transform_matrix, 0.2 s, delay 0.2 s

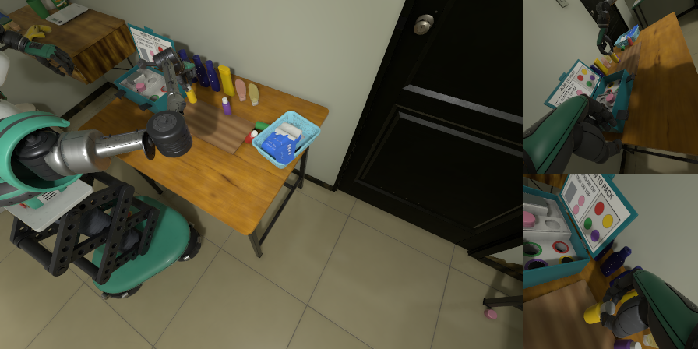R 600 -159 875, 1 1 -100, 88 47 1, 15, tips 15 31 124, 23 60 125, 6 62 125, -10 43 56, -22 42 51. L 415 349 922, 8 -14 -99, -49 86 -17, 22, tips 15 -29 125, 21 -65 125, 4 -65 126, -13 -66 122, -28 -68 109. Base. Camera 31 -874 1528, 42 30 -86, 47 -88 -7
right matrix: -0.466 0.885 0.009 0.600 0.885 0.466 0.007 -0.159 0.002 0.011 -1.000 0.875; gripper: 0.015; thumb: 0.015 0.031 0.124; index: 0.023 0.060 0.125; middle: 0.006 0.062 0.125; ring: -0.010 0.043 0.056; little: -0.022 0.042 0.051
left matrix: -0.869 -0.487 0.085 0.415 -0.495 0.857 -0.143 0.349 -0.003 -0.167 -0.986 0.922; gripper: 0.022; thumb: 0.015 -0.029 0.125; index: 0.021 -0.065 0.125; middle: 0.004 -0.065 0.126; ring: -0.013 -0.066 0.122; little: -0.028 -0.068 0.109
base: 0.000 0.000 0.000

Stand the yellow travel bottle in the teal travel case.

right matrix: -0.474 0.880 0.009 0.605 0.880 0.474 0.007 -0.113 0.002 0.011 -1.000 0.894; gripper: 0.000; thumb: 0.016 0.047 0.119; index: 0.022 0.052 0.122; middle: 0.006 0.053 0.122; ring: -0.011 0.043 0.056
left ring: -0.013 -0.065 0.122
